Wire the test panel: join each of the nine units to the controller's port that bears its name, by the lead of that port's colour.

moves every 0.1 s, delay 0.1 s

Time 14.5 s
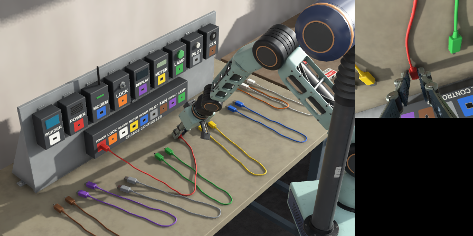C536 R503798643464582545421500438015e563673568

hold
hold
hold
hold
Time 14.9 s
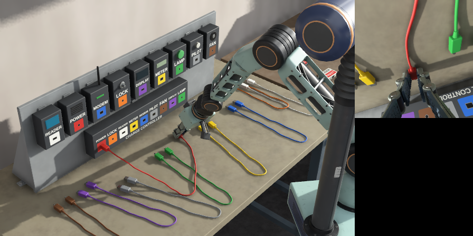C536 R503799643464582545421500438015e563673568

R502490497
R501480493
R493473485
R483472479500499499500
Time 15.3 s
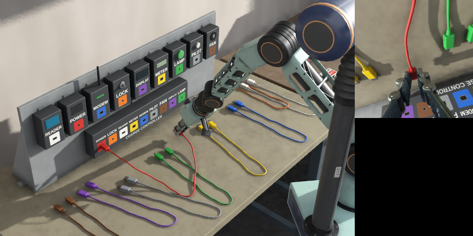C536 R501790638464582545421500438015e567668565

R474474472500498499500
R468476469500497500500
R464477468500497500500
R463477468500497500500
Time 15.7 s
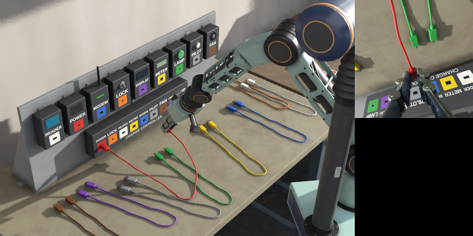C536 R487779624463582544424500435015e568664556

R463477468499497500500e500497490
R465478469499497501500e499498492
R465478468500497501500e497500491
R465478467500497500500e495502490
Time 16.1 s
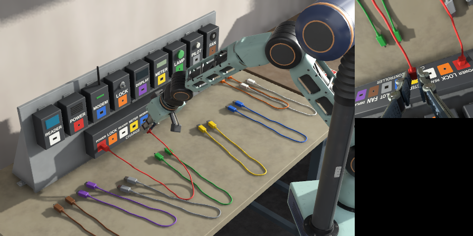C536 R473770612461582542427500432015e567663551

R464477468500497500500e493504490
R464478468500497500500
R464478468500497500500
R465478469500497501500
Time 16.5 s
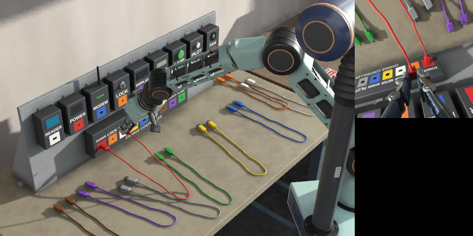C536 R458760597460582540429500429015e563666547

R465477468500497501500
R465478469500497501500
R467483476500497500500
R471489487
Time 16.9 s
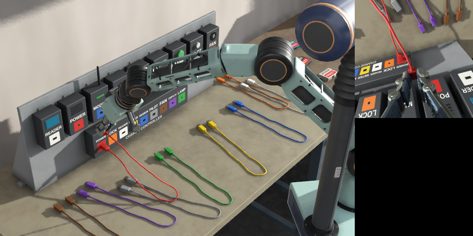C536 R443751584458582538432500426015e557672544

R477495499500499501500
R483500507
R491501507
hold
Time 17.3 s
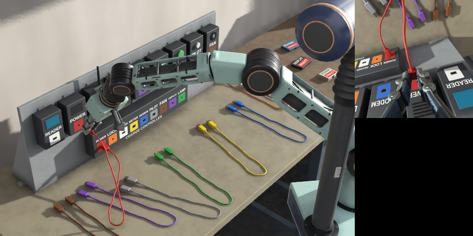C536 R435750585458582538433500426015e551678546

hold
hold
hold
R499500501
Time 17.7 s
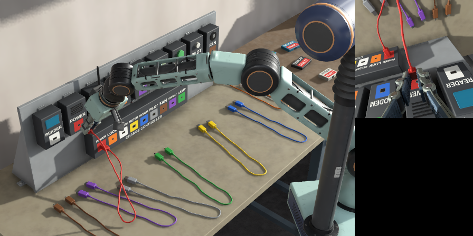C536 R435750585457582538433500426015e551678545

R498500502501500499500
R497501503
R496501504
R496499504
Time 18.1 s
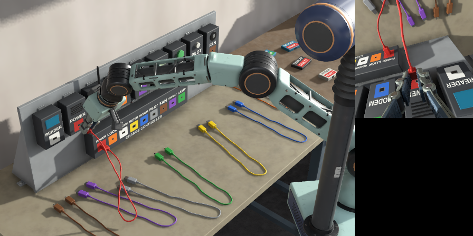C536 R434750586458582539433501426015e550681546

R496500504
R496500504
R496500504
R496499504
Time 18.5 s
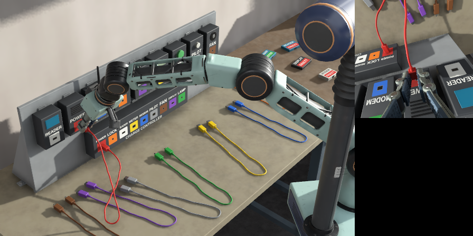C536 R432750587458582538433501425015e548683547

R495500506
R495500507
R494500508
R493500509
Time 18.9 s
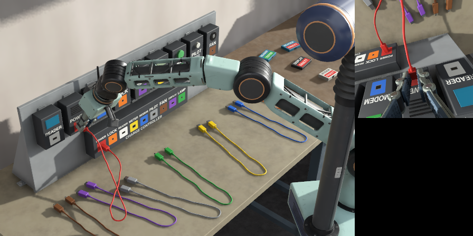C536 R431750588459583538433501426015e547686548

R492500509
R492500509
R491500511501500502500
R489500512
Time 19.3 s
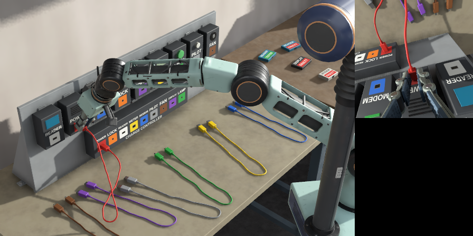C536 R431750589459583537434501425015e545688549

R487500514
R485501516
R497504502500500500500
hold
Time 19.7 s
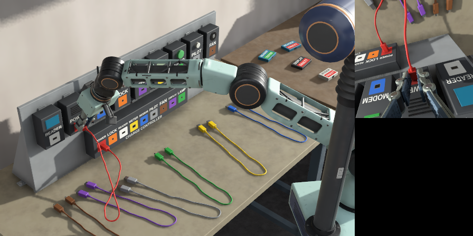C536 R431750589460584536434501425015e545689549

hold
hold
hold
hold
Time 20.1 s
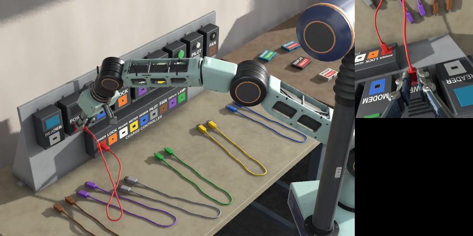C536 R431750589460584537433501425015e545688549

R499504501
R502504498
hold
hold
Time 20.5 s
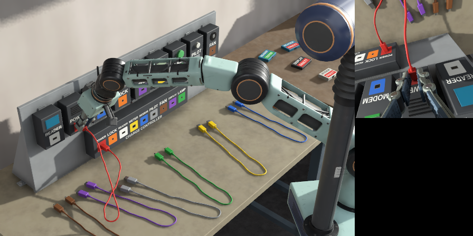C536 R431750589459583537434501425015e546686548

hold
R500500500500500500500
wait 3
R500500499500500500517
hold
